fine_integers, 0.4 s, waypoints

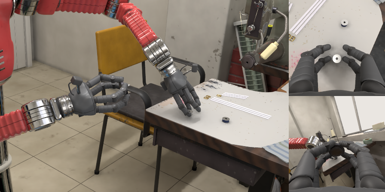R 492 212 175, 48 85 22, 86 -41 -29, 8, tips 21 -10 143, 18 14 144, -18 20 146, -18 -21 146. L 559 526 26, 53 30 -80, 49 -87 0, 30, tips 18 22 147, 18 -23 147, -18 -24 146, -18 24 146. Camera 1112 -576 608, -52 75 -41, 80 59 7
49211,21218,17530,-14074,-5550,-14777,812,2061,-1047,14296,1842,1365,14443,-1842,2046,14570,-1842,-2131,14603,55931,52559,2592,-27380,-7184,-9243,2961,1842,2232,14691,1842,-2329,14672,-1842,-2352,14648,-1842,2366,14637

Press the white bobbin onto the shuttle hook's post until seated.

49217,21217,17542,-14072,-5549,-14777,0,1848,726,13298,1842,-1981,12372,-1842,-1739,12551,-1842,1873,12402,55947,52567,2630,-27376,-7189,-9258,1366,1842,1277,14692,1842,-1567,14672,-1842,-1593,14649,-1842,1731,14636
